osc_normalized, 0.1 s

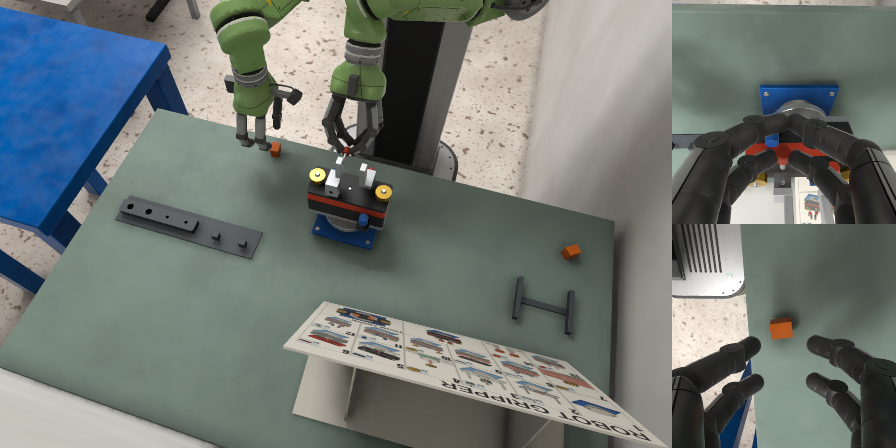R 389 -217 865, 0 0 -100, 100 3 0, 37, tips 19 -26 146, 18 27 146, -18 27 146, -18 -27 147. L 407 -30 919, 49 3 -87, 1 100 3, 0, tips 18 9 145, 18 -4 144, -18 -12 146, -18 12 146. Base. Camera 933 111 1603, -46 -15 -88, -30 95 -1

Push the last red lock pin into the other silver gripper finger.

[0.002, -0.001, -0.001, 0.000, 0.000, 0.000, 0.41, 0.000, 0.000, 0.000, 0.000, 0.000, 0.000, 0.000, 0.000, 0.000, 0.000, 0.000, 0.000, 0.040, 0.000, 0.004, 0.000, 0.000, 0.000, 1.00, 0.000, 0.000, 0.000, 0.000, 0.000, 0.000, 0.000, 0.000, 0.000, 0.000, 0.000, 0.000, 0.000, 0.000, 0.000]
